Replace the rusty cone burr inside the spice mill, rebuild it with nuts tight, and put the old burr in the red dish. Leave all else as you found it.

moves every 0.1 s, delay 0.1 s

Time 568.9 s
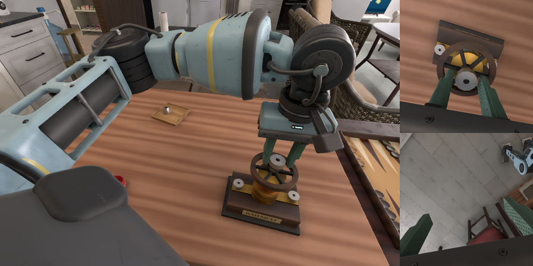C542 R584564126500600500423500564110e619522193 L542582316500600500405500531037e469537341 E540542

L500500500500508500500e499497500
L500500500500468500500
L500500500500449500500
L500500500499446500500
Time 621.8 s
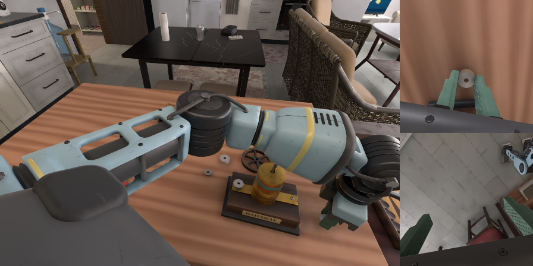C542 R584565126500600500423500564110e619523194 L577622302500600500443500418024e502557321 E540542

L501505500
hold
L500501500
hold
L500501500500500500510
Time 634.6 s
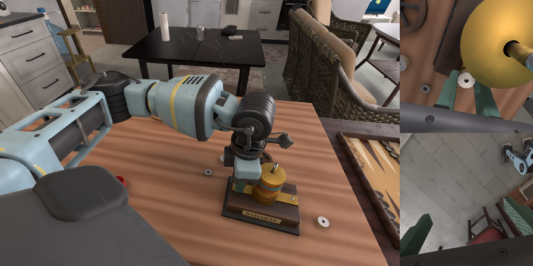C542 R584565126500600500423500564110e619523194 L526610321500600500501500400025e452558345 E540542

L500500500500445500500
L500500500500446500500e501502500
L500499500500446500500
L500499500500446499500
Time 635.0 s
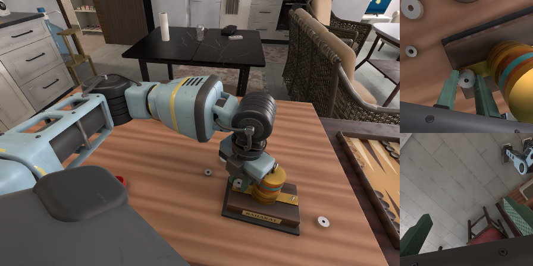C542 R584565126500600500423500564110e619523194 L526610320500600500573500432025e453559344 E540542

L500499501500446499500
L500499501499445499500e498501500
L500499501499445499500
L500499501500446499500
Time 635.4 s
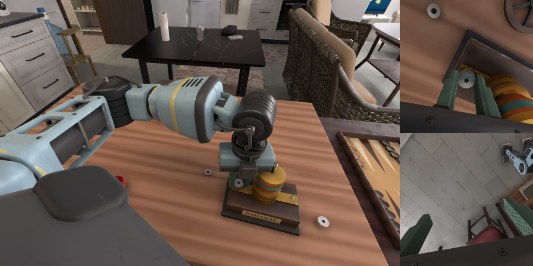C542 R584565126500600500423500564110e619523194 L526610320499600500600501507025e453561344 E540542

L500499501500446499500
L500499501500449499500
L500499501500468499500
L500500501500488499500
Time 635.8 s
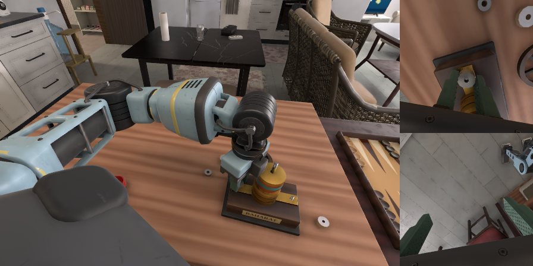C542 R584565126500600500423500564110e619523194 L526610320499600500569501573025e453563344 E540542

hold
hold
L499500501501523500510
L499500501501546500505
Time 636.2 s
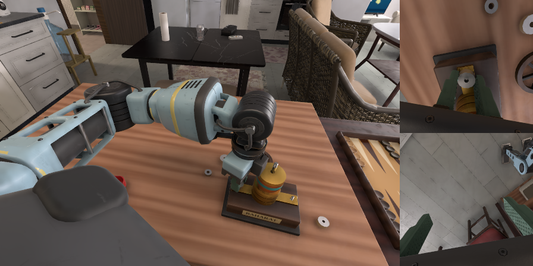C542 R584565126500600500423500564110e619523194 L526610320500600499568501574026e453563344 E540542

L500499500500554500500e498492502
L501499499500554500500
L500500500501554500500
L500501500501555500500
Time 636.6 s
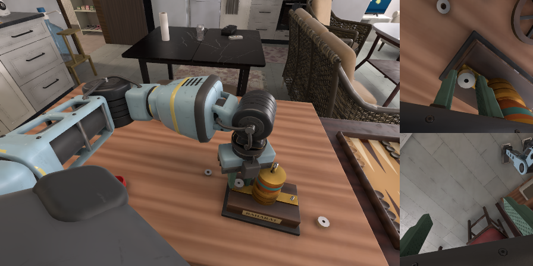C542 R584565126500600500423500564110e619523194 L526609320500600500600500503030e453561344 E540542

L500500500500555500500
L500500500500554500500
L500500500500554500500e499494501
L500500500501554501500
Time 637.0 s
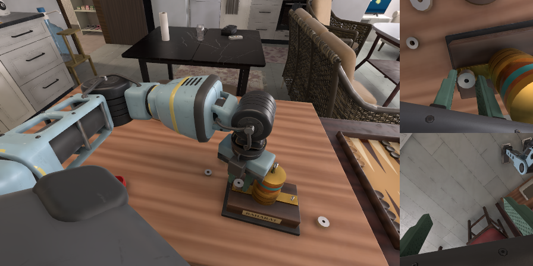C542 R584565126500600500423500564110e619523194 L526610320500600500571500429030e452560344 E540542

L500500500501554500500
L500500500500554500500
L500500500500554501500
L500500500500554501500
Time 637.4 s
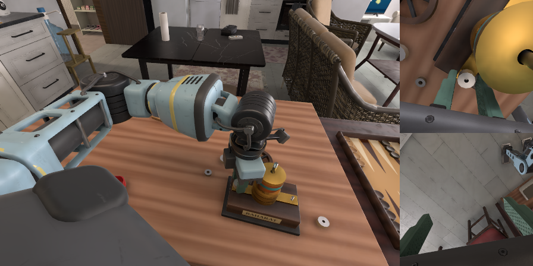C542 R584565126500600500423500564110e619523194 L526609321500600500498500400030e452558344 E540542

L500500500500554500500e499494501
L500500500500554500500
L500499500501554500500
L500500500500554500500
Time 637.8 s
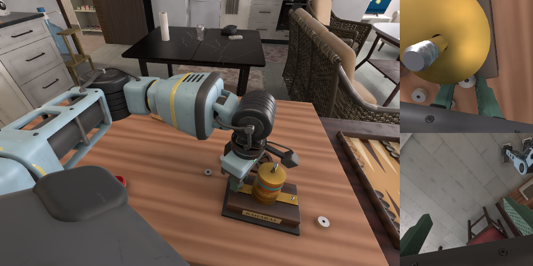C542 R584565126500600500423500564110e619523194 L526609320500600500426500433030e453556345 E540542

L500500500500554500500
L500500500500554500500
L500500500501555500500e501494500
L500500500501555501500
